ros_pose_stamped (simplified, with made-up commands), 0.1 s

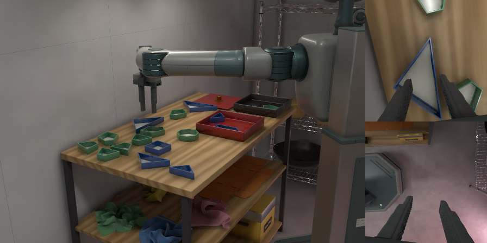R 421 -318 228, 0 0 -100, 55 -84 0, 52. L 544 639 83, 0 -1 -100, -72 -69 1, 53. Base. Camera -1235 878 637, 92 -21 -33, -22 -97 -1
right_pose: {position: {x: 0.4209, y: -0.3183, z: 0.2278}, orientation: {x: -0.958, y: -0.286, z: -0.001, w: 0.002}}
right_gripper: {position: 0.0522}
left_pose: {position: {x: 0.5440, y: 0.6388, z: 0.0832}, orientation: {x: 0.919, y: -0.394, z: 0.000, w: 0.004}}
left_gripper: {position: 0.0533}
base: {forward: 0.0000, left: 0.0000, turn_left: 0.000}

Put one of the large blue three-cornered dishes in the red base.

left_pose: {position: {x: 0.5478, y: 0.6671, z: 0.0823}, orientation: {x: 0.919, y: -0.394, z: -0.001, w: -0.001}}
